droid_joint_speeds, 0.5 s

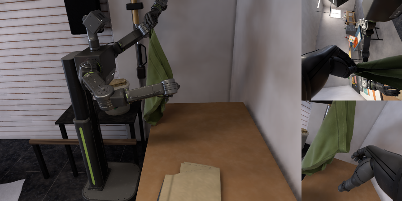R joints 72 57 -63 73 139 -81 -59, 531 -252 373, -17 47 -86, 27 87 42, 75, tips 13 -5 104, 18 83 105, 3 83 105, -11 83 102, -23 83 88. L joints 115 24 -68 74 150 -80 -88, 428 -29 687, 25 -64 -73, 84 52 -17, 0, tips 14 -39 102, 16 -48 106, 4 -43 104, -10 -41 102, -23 -42 92. Torso joints 805. Base. Camera 637 -1392 888, -16 89 -43, 99 14 -8

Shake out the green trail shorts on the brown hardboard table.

[0.00, 0.01, 0.00, 0.02, 0.00, 0.01, 0.01, 0.07, 0.000, 0.000, 0.000, 0.000, 0.000, 0.000, 0.000, 0.000, 0.000, 0.000, 0.000, 0.000, 0.000, 0.000, 0.000, 0.00, 0.01, 0.00, 0.01, 0.00, 0.00, 0.00, 1.00, 0.000, 0.000, 0.000, 0.000, 0.000, 0.000, 0.000, 0.000, 0.000, 0.000, 0.000, 0.000, 0.000, 0.000, 0.000, 0.000, 0.000, 0.000, 0.000]
